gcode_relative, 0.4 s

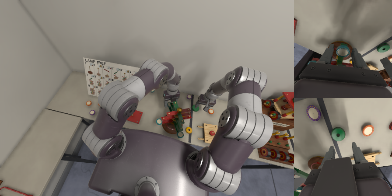R 472 -258 81, 0 1 -100, -2 -100 -1, 56. L 424 -40 108, -19 -9 -98, 46 -89 -1, 56. Base. Camera 8 15 863, 49 13 -86, 25 -97 0

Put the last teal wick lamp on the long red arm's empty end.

T1 G91 G1 X14.7 Y57.2 Z0.3 A-0.3 B0.0 C9.7 S56.1
T2 G91 G1 X4.8 Y42.9 Z29.8 A0.2 B-0.7 C3.5 S56.3
